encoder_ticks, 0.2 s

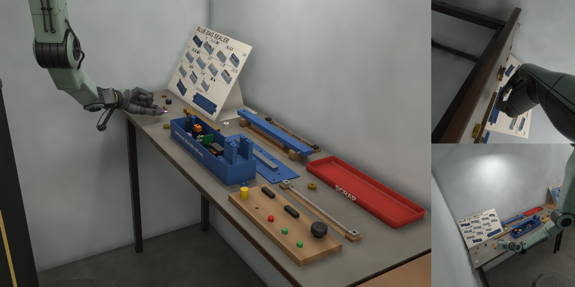R joints -54 2 53 -107 -42 51, 500 263 39, 83 -42 -37, 46 89 3, 2, tips 20 41 148, 21 71 150, 8 53 78, -13 51 70. Torso joints 836. Base. Camera -225 -1154 671, 51 74 -43, 83 -56 2
1434,2066,2651,834,1568,2623,2,20,41,148,21,71,150,8,53,78,-13,51,70,836,0,0,2048

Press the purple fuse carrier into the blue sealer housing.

1434,2058,2672,847,1571,2604,0,20,44,147,21,68,149,8,53,78,-13,51,69,836,0,0,2048
